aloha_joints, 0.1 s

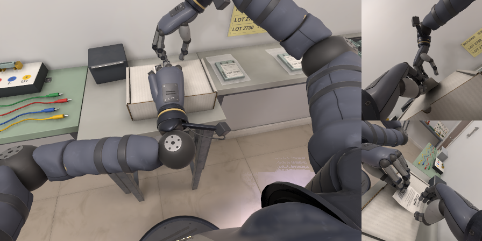R joints 80 49 -58 90 105 -83 -34, 545 -193 120, 0 1 -100, 25 97 1, 32, tips 15 23 124, 21 70 125, 4 71 125, -13 71 122, -27 73 110. L joints 65 0 -91 115 -32 -96 77, 475 -157 112, 84 -20 -50, -47 17 -86, 0, tips 15 -42 124, 21 -53 125, 4 -52 125, -12 -48 121, -28 -50 110. Torso joints 521. Base. Head -24 53. Camera 118 -30 423, 55 -24 -80, -40 -92 0
[1.128, -0.001, -1.593, 2.000, -0.555, -1.682, 1.346, 0.00, 0.015, -0.042, 0.124, 0.021, -0.053, 0.125, 0.004, -0.052, 0.125, -0.012, -0.048, 0.121, -0.028, -0.050, 0.110, 1.392, 0.848, -1.015, 1.579, 1.828, -1.453, -0.587, 0.34, 0.015, 0.023, 0.124, 0.021, 0.070, 0.125, 0.004, 0.071, 0.125, -0.013, 0.071, 0.122, -0.027, 0.073, 0.110, 0.521, 0.000, 0.000, 0.000, -0.413, 0.931]

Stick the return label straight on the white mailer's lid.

[1.128, -0.001, -1.593, 1.999, -0.555, -1.682, 1.346, 0.00, 0.015, -0.051, 0.121, 0.020, -0.048, 0.123, 0.004, -0.049, 0.123, -0.012, -0.048, 0.121, -0.028, -0.050, 0.110, 1.381, 0.802, -1.030, 1.562, 1.796, -1.433, -0.592, 0.34, 0.015, 0.023, 0.124, 0.021, 0.070, 0.125, 0.004, 0.071, 0.125, -0.013, 0.071, 0.122, -0.027, 0.073, 0.110, 0.521, 0.000, 0.000, 0.000, -0.413, 0.931]
